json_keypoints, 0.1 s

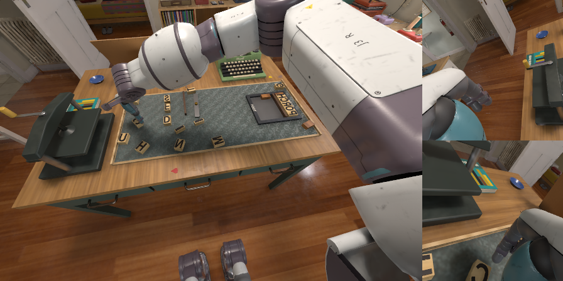R 745 225 70, 0 -1 -100, 83 56 0, 34, tips 22 21 153, 21 96 155, 8 54 93. L 370 563 395, 0 1 -100, -88 -48 0, 119, tips 22 14 152, 30 -130 154, 6 -130 154. Base. Camera 220 -16 562, 53 -12 -84, -23 -97 0
{"right": {"points": [744.5, 225.8, 190.1, 722.5, 209.5, 70.2, 767.2, 240.0, 70.0], "thumb": [21.6, 20.7, 153.4], "index": [21.5, 96.0, 155.0], "middle": [8.4, 54.4, 92.7]}, "left": {"points": [369.6, 562.1, 515.3, 308.5, 529.4, 395.1, 430.5, 596.1, 395.4], "thumb": [21.5, 13.6, 151.9], "index": [29.9, -129.6, 153.6], "middle": [5.8, -130.2, 154.5]}, "base": [0.0, 0.0, 0.000]}

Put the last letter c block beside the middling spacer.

{"right": {"points": [745.9, 231.4, 184.1, 723.2, 215.1, 64.2, 769.1, 246.3, 64.1], "thumb": [21.5, 18.7, 153.3], "index": [21.5, 97.0, 155.0], "middle": [8.4, 54.5, 92.9]}, "left": {"points": [369.4, 562.3, 515.4, 308.4, 529.6, 395.2, 430.4, 596.2, 395.5]}, "base": [0.1, -0.1, 0.000]}
